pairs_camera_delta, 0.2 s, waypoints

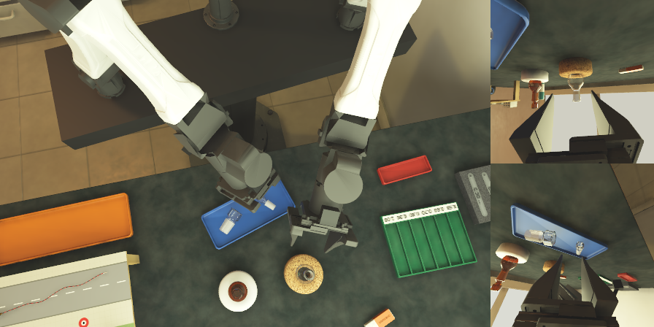R 3 61 753, 42 57 71, 61 -76 24, 34. L 128 159 708, -19 94 27, 98 20 -1, 66. Camera 806, 0 -27 -96

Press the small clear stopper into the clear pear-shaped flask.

R: position x=+10 y=+3 z=+15 rotation rx=+0.4 ry=+0.2 rz=+0.3 | L: position x=-2 y=+21 z=+8 rotation rx=+0.3 ry=-0.2 rz=+0.0
